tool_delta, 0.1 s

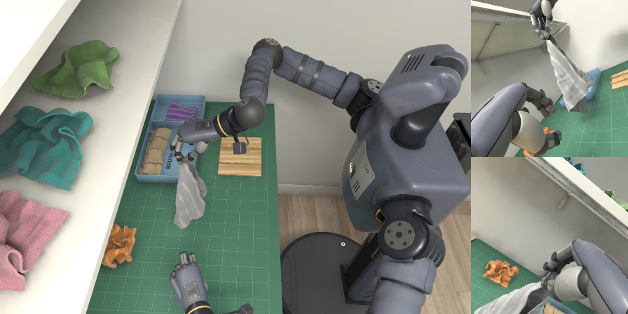R -135 687 551, -38 92 -7, -92 -38 1, 0, tips 16 42 123, 23 53 125, 6 54 124, -10 42 59, -22 41 54. L -112 873 331, -17 76 63, 36 64 -68, 29, tips 15 -25 124, 23 -69 125, 7 -70 125, -10 -40 66, -22 -39 59. Base. Camera 1840, 0 78 63, 100 0 0

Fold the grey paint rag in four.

R499501501501496509500t500501500i499498499m500498499r500500499l501500500 L500500500500500500501t500500500r500500500l500500500 B500500500
